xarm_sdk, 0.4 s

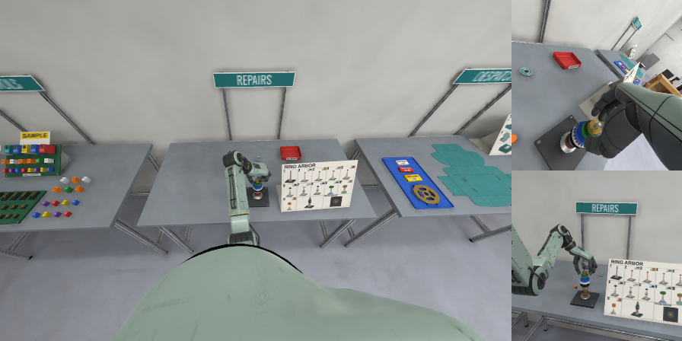R 624 -207 189, 0 0 -100, 6 -100 0, 45, tips 19 24 148, 31 88 150, 9 88 150, -14 48 80. Base. Head -18 51. Camera 103 -24 954, 60 -20 -78, -31 -95 0
arm.set_servo_cartesian([623.9, -206.9, 189.2, 179.8, 0.3, 3.7])
arm.set_gripper_position(328)
arm.move_thumb(19.4, 24.4, 148.3)
arm.move_index(31.0, 88.2, 150.1)
arm.move_middle(8.5, 87.9, 150.1)
arm.move_ring(-13.7, 48.3, 79.5)
base.move(0.0, 0.0, 0.0)
head.move(-18.1, 51.0)

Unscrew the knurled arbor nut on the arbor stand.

arm.set_servo_cartesian([624.0, -207.0, 189.1, 179.8, 0.1, 3.8])
arm.set_gripper_position(276)
arm.move_thumb(19.4, 29.4, 148.3)
arm.move_index(31.0, 83.2, 150.1)
arm.move_middle(8.5, 82.9, 150.1)
arm.move_ring(-13.7, 48.3, 79.4)
base.move(-0.1, 0.0, 0.0)
